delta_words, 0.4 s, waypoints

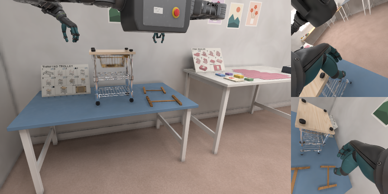R 116 30 1505, 1 100 0, -92 1 39, 41, tips 15 19 124, 24 75 125, 6 75 125, -10 40 66. L -474 24 1100, 1 100 1, -95 0 31, 42, tips 16 -18 124, 23 -75 126, 6 -75 125, -10 -41 66. Base. Camera 529, 1 34 94, 100 -2 0

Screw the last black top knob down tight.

R right 23 up 2 away 1 tipaway 0 close 1t500499500i500501500m500500500r500500500 L up 1 near 2 tipaway 0 close 1t500500500i500499500m500500500r500500499 B500500500
